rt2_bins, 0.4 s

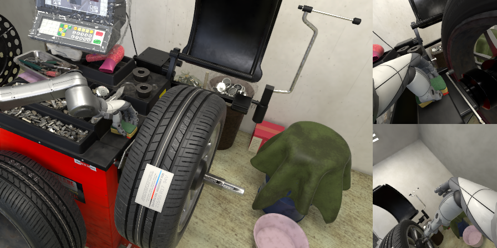R 665 -10 892, -17 99 -2, 94 16 30, 104, tips 9 -10 133, 25 112 135, 7 113 135, -11 113 131. L 346 719 701, 35 -1 -94, -48 -86 -17, 39, tips 13 -20 134, 25 -75 135, 6 -76 136, -11 -71 132. Camera 413 -66 1428, 13 74 -66, 99 -7 12

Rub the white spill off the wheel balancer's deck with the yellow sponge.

0 128 128 128 128 128 128 0 128 128 128 128 128 128 128 128 128 128 128 128 121 114 128 128 128 128 195 128 128 128 128 128 128 128 128 128 128 128 128
